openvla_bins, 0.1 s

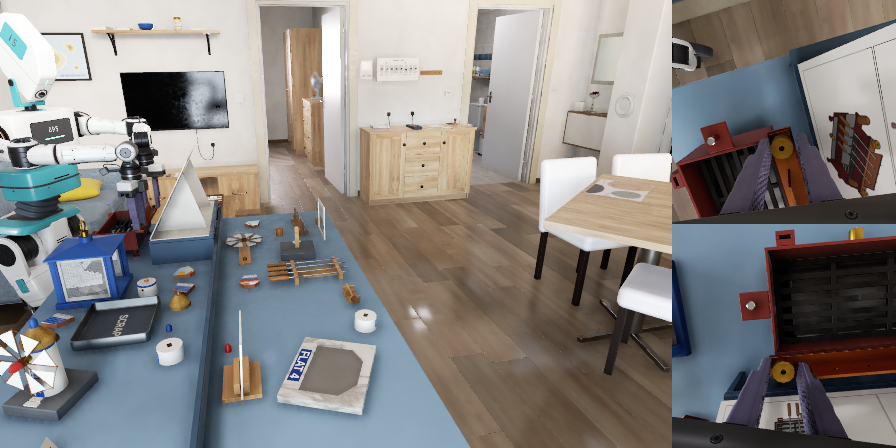R -688 1 1538, 1 94 34, 2 -34 94, 33. L -737 -78 1757, 1 94 34, 100 -4 8, 33. Base. Camera 640, -1 -94 -34

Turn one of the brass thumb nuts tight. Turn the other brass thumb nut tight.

128 128 128 128 128 128 1 128 128 128 128 128 128 1 128 128 128
